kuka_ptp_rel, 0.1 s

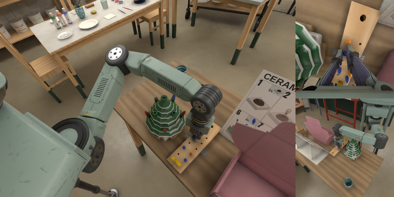R joints -17 106 83 119 73 89 -100, 519 -289 38, 0 0 -100, -5 -100 0, 11. Torso joints 561. Base. Camera 217 -320 650, 49 40 -78, 51 -85 -11

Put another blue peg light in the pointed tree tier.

PTP_REL {A1 -0.03, A2 0.23, A3 -0.33, A4 -0.13, A5 -0.35, A6 0.21, A7 0.07}
GRIP(8.0)
